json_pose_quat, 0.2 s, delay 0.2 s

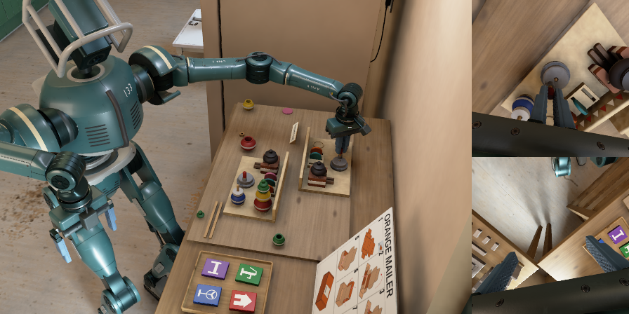R 392 -278 261, 0 0 -100, 0 100 0, 110. L 535 552 89, -1 0 -100, -49 -87 1, 11. Base. Camera 1112 -556 1088, -52 55 -65, 74 68 -2
{"right": {"position": [0.392, -0.278, 0.261], "rotation": [0.000, 0.000, -1.000, 0.000], "gripper": 0.110}, "left": {"position": [0.535, 0.552, 0.089], "rotation": [0.002, 0.967, -0.255, -0.005], "gripper": 0.011}, "base": [0.000, 0.000, 0.000]}

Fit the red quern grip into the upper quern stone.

{"left": {"position": [0.535, 0.552, 0.082], "gripper": 0.000}}
